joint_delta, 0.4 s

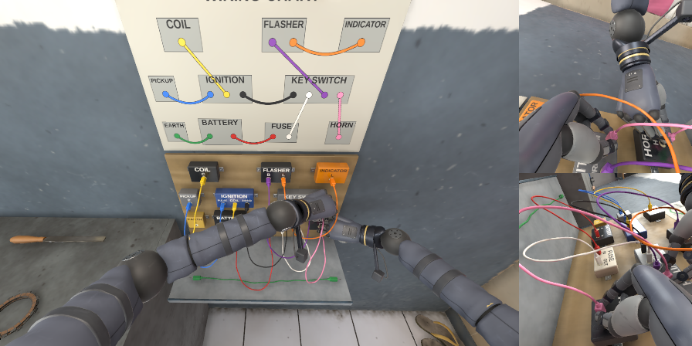R joints 25 46 -41 78 -55 37 58, 590 -228 116, 63 27 -73, 5 92 38, 0, tips 14 38 125, 16 59 126, 7 45 63, -10 43 56, -22 41 51. L joints 53 4 -72 81 26 -32 -12, 583 -200 231, 63 -23 -74, -6 94 -34, 0, tips 15 -35 125, 17 -57 127, 7 -44 65, -10 -43 58, -22 -42 52. Torso joints 818. Base. Head 0 39. Camera 135 -1 742, 78 -1 -62, -1 -100 0

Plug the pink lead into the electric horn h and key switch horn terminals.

R504496499494499502499501t501509497i501490497m500500501r500500500l500500500 L509499497482514512492499t501484495i501516495m500499499r500500499l501501500 B500500500
